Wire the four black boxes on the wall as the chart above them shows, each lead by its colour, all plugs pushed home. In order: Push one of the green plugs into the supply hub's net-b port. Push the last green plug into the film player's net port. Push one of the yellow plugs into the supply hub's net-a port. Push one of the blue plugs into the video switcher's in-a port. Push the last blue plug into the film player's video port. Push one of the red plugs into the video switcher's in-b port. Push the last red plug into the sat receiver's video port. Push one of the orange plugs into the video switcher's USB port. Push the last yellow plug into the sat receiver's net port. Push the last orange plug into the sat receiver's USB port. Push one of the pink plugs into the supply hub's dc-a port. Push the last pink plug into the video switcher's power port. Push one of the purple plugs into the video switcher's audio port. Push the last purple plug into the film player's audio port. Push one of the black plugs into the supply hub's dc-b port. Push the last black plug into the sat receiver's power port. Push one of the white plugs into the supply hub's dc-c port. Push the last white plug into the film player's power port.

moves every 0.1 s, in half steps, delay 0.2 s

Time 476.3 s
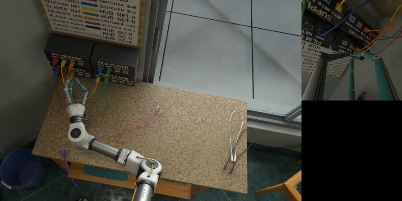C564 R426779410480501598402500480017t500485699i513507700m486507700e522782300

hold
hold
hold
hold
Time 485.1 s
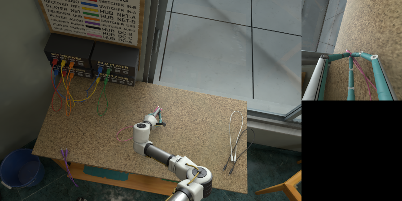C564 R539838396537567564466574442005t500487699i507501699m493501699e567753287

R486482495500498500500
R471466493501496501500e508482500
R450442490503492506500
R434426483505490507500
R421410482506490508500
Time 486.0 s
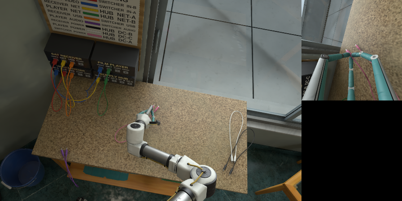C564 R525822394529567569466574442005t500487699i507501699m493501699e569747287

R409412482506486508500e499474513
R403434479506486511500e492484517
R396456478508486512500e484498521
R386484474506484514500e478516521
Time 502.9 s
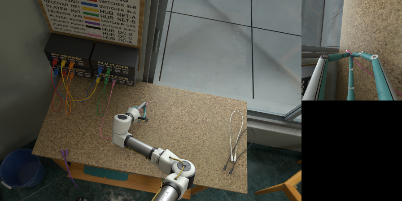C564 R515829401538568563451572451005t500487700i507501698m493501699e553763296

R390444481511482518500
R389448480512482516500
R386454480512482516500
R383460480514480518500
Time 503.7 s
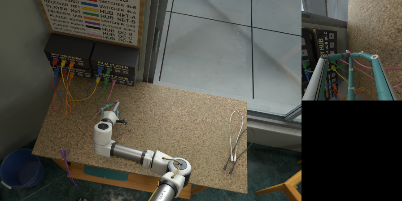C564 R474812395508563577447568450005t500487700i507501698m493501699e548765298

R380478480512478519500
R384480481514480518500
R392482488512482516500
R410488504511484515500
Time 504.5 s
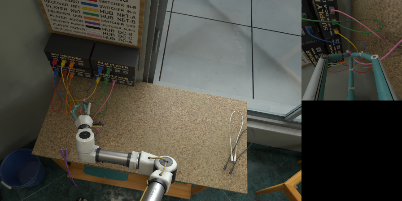C564 R435806392478551583445564446005t500487700i507501698m493501699e536772302

R498506541
R500502524
hold
R499498501
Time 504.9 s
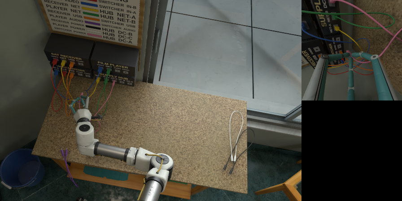C564 R432807401476550583445563446005t500487700i507501698m493501699e532771304

hold
hold
hold
hold
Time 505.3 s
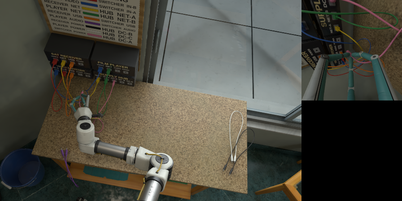C564 R432807403476550583445563446005t500487700i507501698m493501699e532771304

hold
hold
R497500497
hold
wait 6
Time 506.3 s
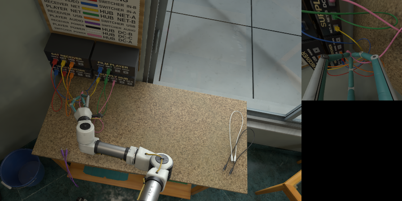C564 R432808403476550583445563446005t500487700i507501698m493501699e532771304

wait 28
R493498502
R488496508499502499500
R482496516497504500500
R480496522497506500500
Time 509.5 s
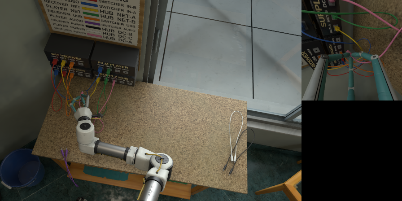C564 R432808403476550583445563446005t500487700i507501698m493501699e531771304

R482498529497504500500
R489498536499504499500
R496496543
R504498547
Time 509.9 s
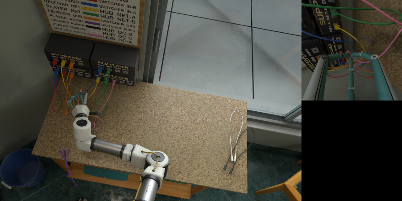C564 R430808407478551583443563446005t500487700i507501698m493501699e527770307

R507498549
R508496548
R509496546
R510496542
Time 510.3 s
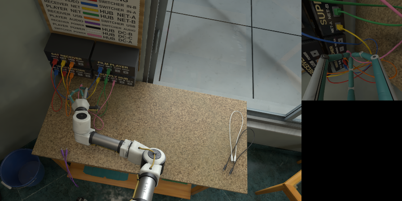C564 R430808415479552583443563447005t500487700i507501698m493501699e523769309

R511498532
R512498522
R517498510e511488502
R517496502
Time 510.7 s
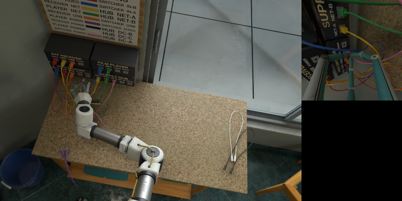C564 R432807423479552583443563447005t500487700i507501698m493501699e522767311

R515496498
R513498495
hold
hold
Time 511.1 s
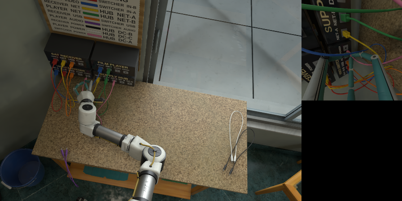C564 R435807424479551583443563447005t500487700i507501698m493501699e524765311

hold
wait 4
R500498500
R500498503
R502498504500498500500
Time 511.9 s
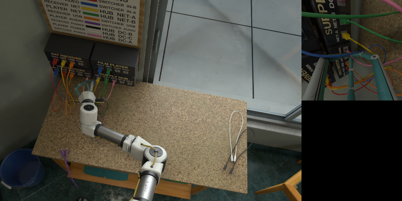C564 R436807424479552583443563447005t500487700i507501698m493501699e525765311

R500498506
R499498507
R496498507
R495498506
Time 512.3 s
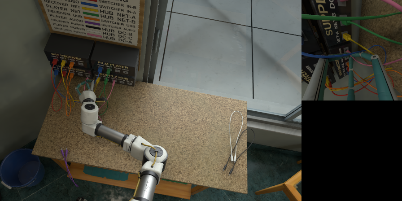C564 R437808425478552583443563446005t500487700i507501698m493501699e525765311

R496498504
R497498503
R500498503
hold
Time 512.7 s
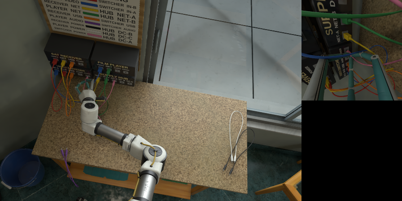C564 R436808426478552583443562446005t500487700i507502698m493501699e524764311

hold
hold
hold
hold
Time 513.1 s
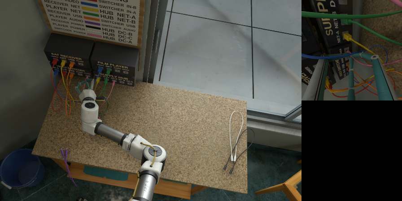C564 R436808427478552583443562446005t500487700i507502698m493502699e524764312

R497500500503502500500
R497500500507506498500
R497502500515512498500
R496502502524518495500
R494504503529522494500
R494504503532524494500
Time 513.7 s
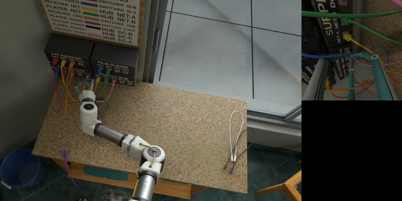C564 R436808427481549585442565450006t500487700i507502698m493502699e522766311

R496504504529522494500
R499502504525518493500
R499498504518512495500
hold
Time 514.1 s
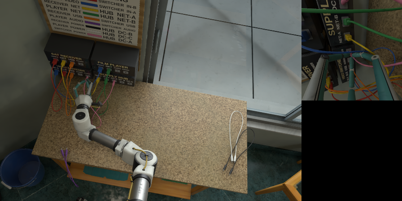C564 R436808427494534594439573470006t500487700i507503699m493504699e514774308

hold
R503496506503502500500
hold
hold
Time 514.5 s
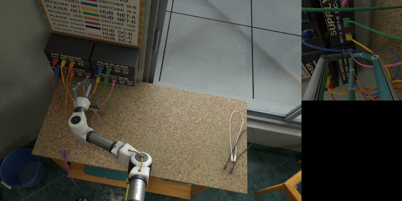C564 R436808427499527596439576478007t500487700i507504699m493504699e511777307

hold
R503496508
R506494511
R509492514503502500500
R512492516
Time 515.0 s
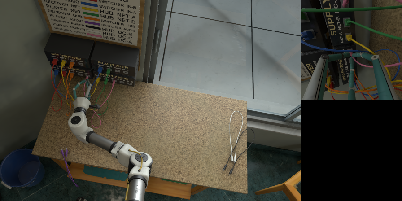C564 R436808427499527596439576478007t500487700i507504698m493504699e510777307

R512492519
R511494521
R512494522
R506496517
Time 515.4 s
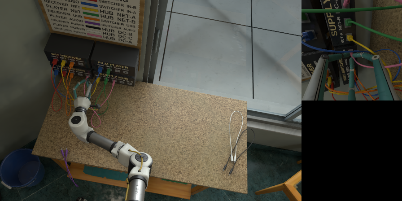C564 R437807428499526597439576479008t500487700i507505698m492505699e511777307

R506494514
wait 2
R506494511t500498500i506503501m493502501
R506494508m492503501
R503496503i507503502m491503502
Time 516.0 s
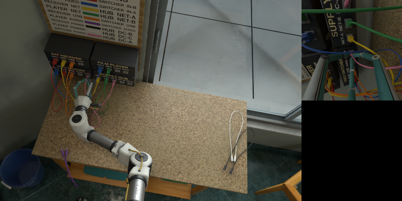C564 R437807429499526597439576479008t500487700i508505698m493505698e511776307

R497498489i504501501m496502501
R494492473i500499500m501500500
R497488465
R499480453i498499500
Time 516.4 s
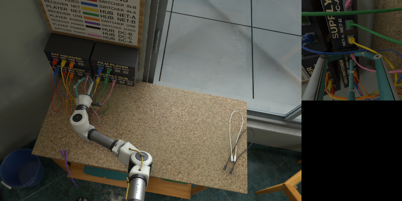C564 R438807430500526597439576480020t500485700i515508700m484509700e511776307

R500474438m501499500
R499464421e542508484
R500460411e543508482
R500458408e539508481
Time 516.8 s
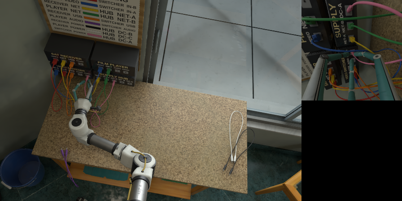C564 R439804423500526597439576480018t500485700i513507700m486508700e515778305

R500460414e532508480
R499466429
R499474448
R499486469
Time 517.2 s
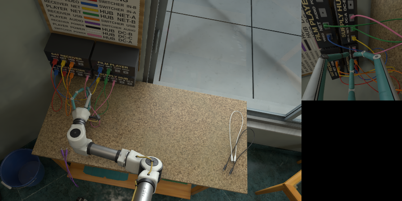C564 R439797407500526597439576479017t500485700i513507700m487507700e522779302

hold
R497496494
hold
hold
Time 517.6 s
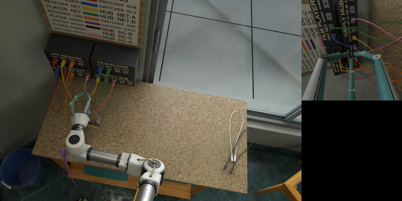C564 R440794400500526597439576480017t500485700i513507700m487507700e524780300

hold
hold
hold
R497498497
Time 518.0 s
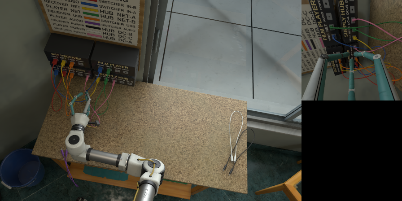C564 R440794400500526597439577480017t500485700i513507700m487507700e524780300

R491500486494498497500
R485504472488496495500
R475508453478492491500
R467512438471488487500
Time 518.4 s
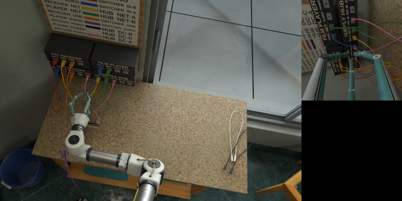C564 R439794400500526596439577479017t500485700i513507700m487507700e524780300

R460514425465486485500
R457518420464484483500
R455518419461484483500e480490517
R455520419461484483500
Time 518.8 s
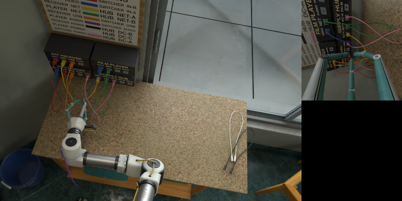C564 R435797390496541591446576464017t500485700i513507700m487507700e523780301

R454522420460484482500
R452526419460484482500
R454534420461486483500
R454544420461486483500
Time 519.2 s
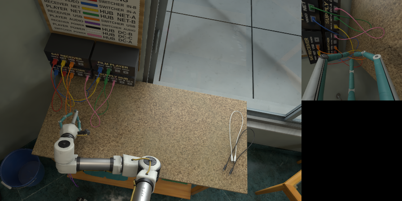C564 R427803375493561579459570442017t500485700i513507700m487507700e519779304

R454552420461486483500
R454556420460484482500
R454560420458484484500
R452560422460484485500
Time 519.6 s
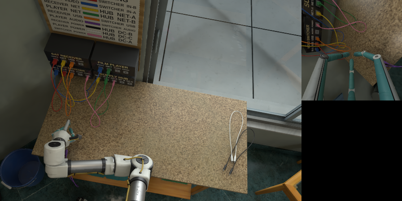C564 R419811360494578562472558424017t500485700i513507700m487507700e510780305

R454562423462486485500
R457562428465486485500
R466564442471488487500
R474564457478492491500
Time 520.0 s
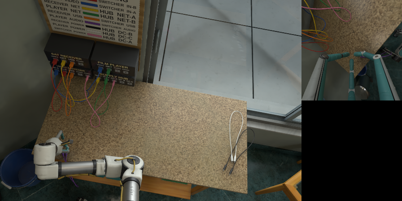C564 R412823344497591541485540410017t500485700i513507700m487507700e500782304

R483556474486494495500
R491544486
R495524493
R497510497
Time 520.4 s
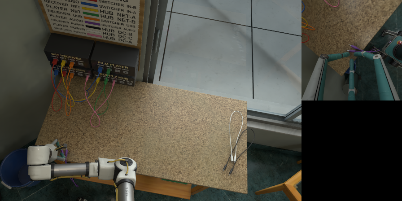C564 R407835335502596527492527404017t500485700i513507700m487507700e494784302

hold
hold
hold
hold
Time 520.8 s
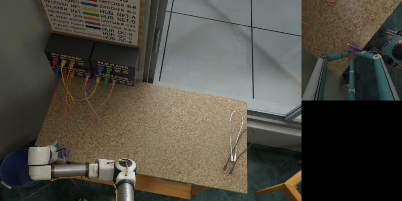C564 R407838335502597526493526404017t500485700i513507700m487507700e494785302

hold
R502502507497500500500t500503499i496498499m504498499
R506508517492500500500t500511496i486492494m514492494
R513514533486498501500t500504499i495497498m505497498
R518520546480496501500t500510497i487493495m513493495
R521524554477496501500t500495502i506504503m495504503
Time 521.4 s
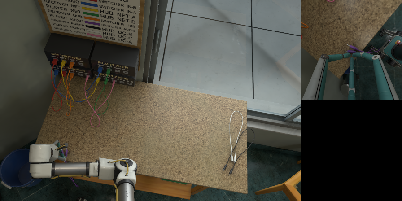C564 R408839336502597523493523403001t500492697i505503697m494503697e495785302

R519526553476496503500t500495502
R516524542482498502500
R510524528487498502500
R506520514
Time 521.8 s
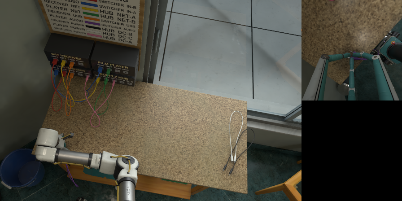C564 R411844345501600510495510401010t500488699i510505699m491506699e496782304

R502520504497500500500m499500500
R500518500
R500518497
R498512496
